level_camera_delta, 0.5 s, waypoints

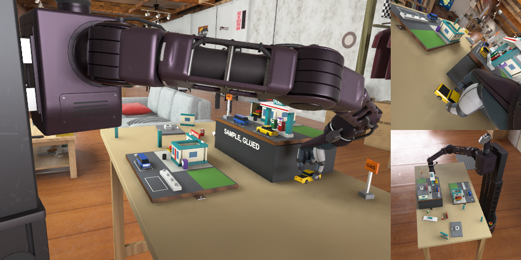R 305 279 680, 0 100 0, -52 0 86, 13, tips 12 21 104, 12 57 105, 6 37 57, -9 34 52, -18 33 46. Base. Camera 1187, 1 25 97, 100 -3 0

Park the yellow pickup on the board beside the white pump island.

R403445501501462500487t501518495i503483495m500501497r500500497l500500498 B500500500
